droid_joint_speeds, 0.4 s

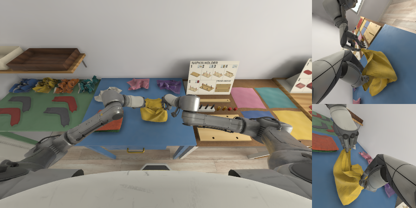R joints 34 46 -67 128 13 -58 56, 515 -56 950, 9 16 -98, 80 57 17, 0, tips 17 43 133, 18 59 134, 7 48 67, -11 47 60. L joints 18 40 -41 129 39 -60 -29, 524 101 951, 44 -3 -90, -9 99 -8, 0, tips 17 -41 134, 18 -58 135, 7 -49 67, -11 -46 61. Torso joints 839. Base. Head 0 54. Camera 128 0 1528, 58 0 -81, 0 -100 0

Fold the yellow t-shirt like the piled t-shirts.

[-0.08, 0.20, -0.13, 0.16, -0.06, 0.40, -0.31, 1.00, 0.000, 0.000, 0.000, 0.000, 0.000, 0.000, 0.000, 0.000, 0.000, 0.000, 0.000, 0.000, -0.39, -0.02, -0.06, 0.26, -0.53, 0.16, -0.06, 1.00, 0.000, 0.000, 0.000, 0.000, 0.000, 0.000, 0.000, 0.000, 0.000, 0.000, 0.000, 0.000, -0.002, 0.000, 0.000, 0.000, 0.00, 0.00]
